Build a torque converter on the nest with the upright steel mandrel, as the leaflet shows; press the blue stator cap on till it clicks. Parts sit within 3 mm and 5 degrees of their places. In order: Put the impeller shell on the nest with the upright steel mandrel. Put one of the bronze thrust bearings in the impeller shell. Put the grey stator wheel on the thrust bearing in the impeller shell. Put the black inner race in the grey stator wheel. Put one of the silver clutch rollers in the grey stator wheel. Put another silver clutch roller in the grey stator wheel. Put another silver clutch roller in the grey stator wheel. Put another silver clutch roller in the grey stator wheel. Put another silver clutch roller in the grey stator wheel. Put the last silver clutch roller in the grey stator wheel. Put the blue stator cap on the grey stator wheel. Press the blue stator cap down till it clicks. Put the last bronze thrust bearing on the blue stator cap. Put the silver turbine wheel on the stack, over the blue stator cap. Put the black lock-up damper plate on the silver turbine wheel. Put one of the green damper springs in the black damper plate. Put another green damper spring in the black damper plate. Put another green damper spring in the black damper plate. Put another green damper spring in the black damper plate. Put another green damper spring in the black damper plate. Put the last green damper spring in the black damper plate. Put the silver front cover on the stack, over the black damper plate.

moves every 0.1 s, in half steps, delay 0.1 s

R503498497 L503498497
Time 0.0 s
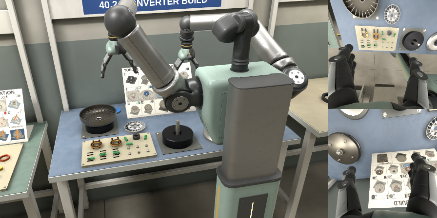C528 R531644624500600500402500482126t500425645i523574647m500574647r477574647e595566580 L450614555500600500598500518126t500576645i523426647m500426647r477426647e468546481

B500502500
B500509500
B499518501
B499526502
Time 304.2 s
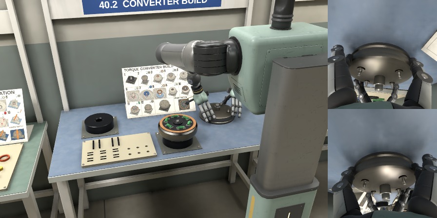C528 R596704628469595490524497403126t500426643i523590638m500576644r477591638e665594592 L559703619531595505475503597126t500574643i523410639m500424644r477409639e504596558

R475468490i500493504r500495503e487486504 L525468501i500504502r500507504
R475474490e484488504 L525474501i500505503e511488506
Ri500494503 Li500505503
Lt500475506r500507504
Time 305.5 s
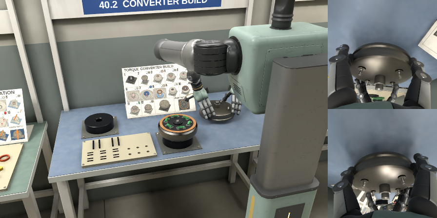C528 R596699628469595490524498403126t500426643i523578645m500574645r477589640e667590592 L559698618531595505475503597126t500575643i523418644m500426645r477412640e502592558

R471444486 L521444497
R469442487 L520442498
R469440487 L518440499
R470440485 L519440497
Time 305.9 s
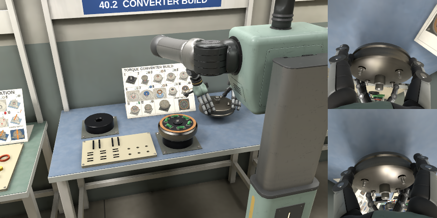C528 R595690627469595490524498403126t500426643i523578645m500574645r477589640e669585592 L558689617531595505475503597126t500574643i523418644m500426645r477413640e499587557

R467442482 L516442494
R465444480 L514444492
R461446479 L512446489
R460450474 L509450486
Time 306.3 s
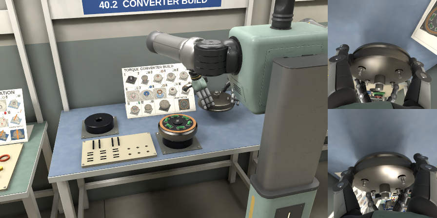C528 R593681625469595490524498403126t500426643i523578645m500574645r477589640e671580592 L556681615531595505475503597126t500574643i523418644m500426645r477413640e494582555

R456452470 L506452483
R456456470498500504500 L505456482
R453460467 L504462480
R452462465 L501464480503504494500
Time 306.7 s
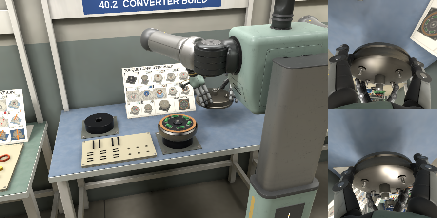C528 R588675620470595490523497403126t500426643i523578645m500574645r477589640e671577592 L551674610532595505475503597126t500574643i523418644m500426645r477413640e487578550

R452464465 L499464479e481482485
R453466467500500506500e479488503 L502466479e485482487
R455468468 L504468480
R459470473 L508472485
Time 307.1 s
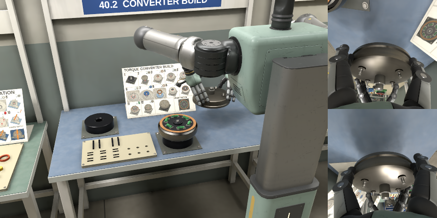C528 R583671615469595491523498403126t500426643i523578645m500574645r477589640e669574593 L546670605532595505476503597126t500574643i523418644m500426645r477413641e481574545

R461474476 L510476488
R465476480 L514476492
hold
R475482490 L524482502
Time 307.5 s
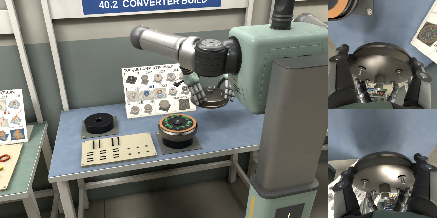C528 R581669612469595490523497403126t500426643i523578645m500574645r477589640e668574593 L544669603532595504476504597126t500574643i523418644m500426645r477413641e479574543

hold
hold
R468482480 L517484492
R459482470 L506484483
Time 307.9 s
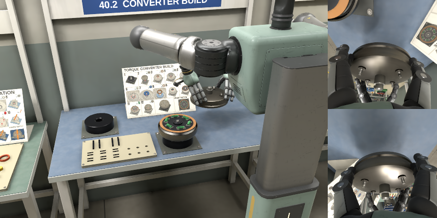C528 R581669612469595490523497403126t500426643i523578645m500574645r477589640e668574593 L543669602532595504476504597126t500575643i523418644m500426645r477413641e479574542

R449482462500500506500 L500484476504504496500
R447482459 L494484473
R447482459 L496484471
R447484459 L497484473
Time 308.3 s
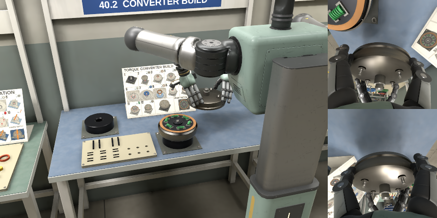C528 R575669606469595491522498403126t500426643i523578645m500574645r477589640e665575593 L538668596532595504477503597126t500575643i523418644m500426645r477413641e474574537

R449484460 L497484473
R449482460 L497484473
R448482458498500507500 L496484471503504497500
R448482458 L497486473
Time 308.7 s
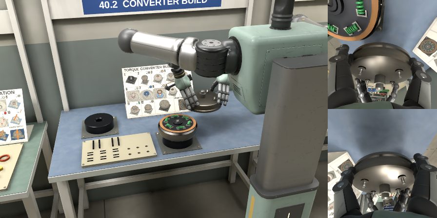C528 R569669599469595491522497402126t500426643i523578645m500574645r477589640e661576594 L532668590532595504477503597126t500575643i523418644m500426645r477413641e469574530

R448482461500500506500 L497486473
R447482459 L496486471
R448482458e458498498 L496486471e488492475
R448482458e460496501 L497486473
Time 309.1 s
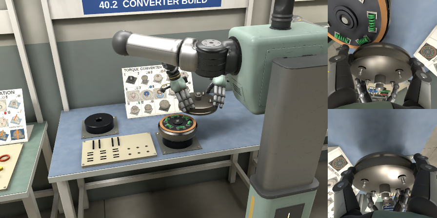C528 R562669592470595491522498402126t500426643i523578645m500574645r477589640e655577594 L525668583532595504477503597126t500575643i523418644m500426645r477413641e464574523

R449482460 L497484473503504494500
R449482460 L495484474
R449484460498502507500 L495486474503504497500
R448482458 L497486473
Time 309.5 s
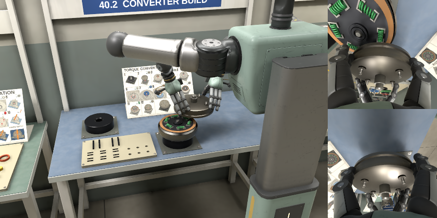C528 R556669585470595491521497402126t500426643i523578645m500574645r477589640e649577594 L519668576533594504478503597126t500575643i523418644m500426645r477413641e460573515

R448482458 L496486471
R447482459 L496488471
R448482458 L496488471
R449482460 L497488473
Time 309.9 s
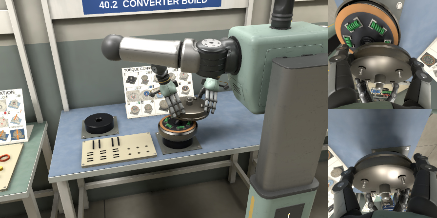C528 R550669578469595491521497402126t500426643i523578645m500574645r477589640e643578593 L513668570532595504478503598126t500575643i523418644m500426645r477413641e457573506

R449482460 L497488473502504496500
R449482460 L495488474
R448482458 L496488471503504497500
R448482458500502506500 L496486471
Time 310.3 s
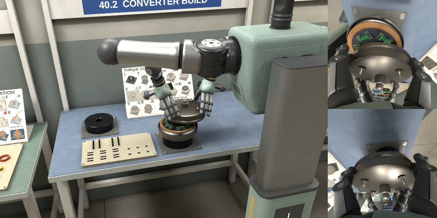C528 R544669572469595491520497402126t500426643i523578645m500574645r477589640e636579592 L506668563532595504479504598126t500575643i523418644m500426645r477413641e455574498

R449482460 L497486473
R451482461 L498488474
R455482466 L501490477502504496500
R459482470e462494488 L506490483
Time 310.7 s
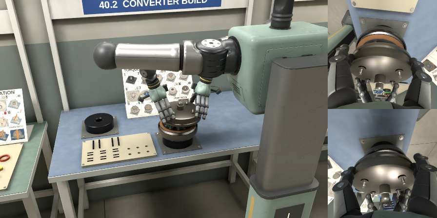C528 R538669565470595492520498402126t500426643i523578645m500574645r477589640e629580590 L500668557532595504479503598126t500575643i523418644m500426645r477413641e454576489

R467482479 L514490492
hold
hold
L527488503
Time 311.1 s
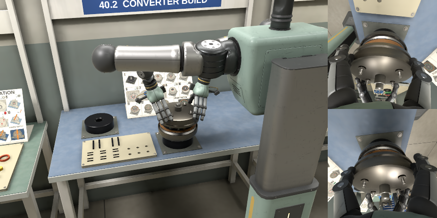C528 R536669563470595492519498402126t500426643i523578645m500574645r477589640e626579589 L498668555532595504480503598126t500575643i523418644m500426645r477413641e453577485

hold
hold
hold
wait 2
R478490491 L524498502502504496500
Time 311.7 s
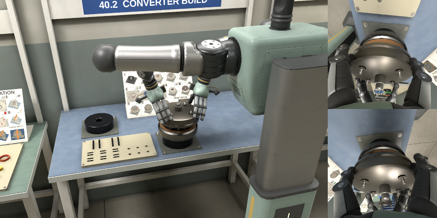C528 R536669563470595492520498402126t500426643i523578645m500574645r477589640e626579589 L498668555532595504479503598126t500575643i523418644m500426645r477414641e453577485

R475496490498502504500 L522506504503506494500
R475504490 L521514505502506493500
R472508490498502504500 L520518506
R475512490 L521518505502506496500
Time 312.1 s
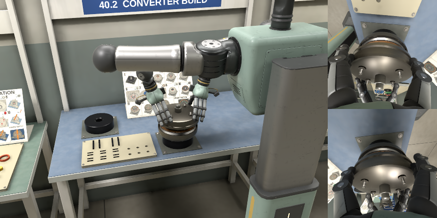C528 R535672563470595492519497402126t500426643i523578645m500574645r477589640e625581588 L498671555534594503481504598126t500575643i523418644m500427645r477414641e453577486

R478510491498502507500 L522516504
R479510489 L527516503e501498521
R478506491 L527512503
R476502492 L524506502
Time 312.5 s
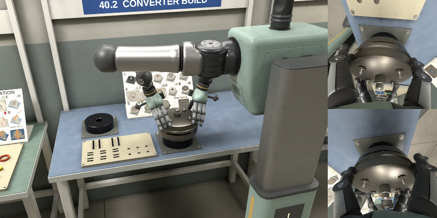C528 R535678563471595492517497402126t500426643i523578645m500574645r477589640e624585588 L498677556534594502482504598126t500575643i523418644m500427645r477414641e454578489

R478500491 L525506501
R478498491 L525504501
R478496491 L525502501
R478492491 L524498502
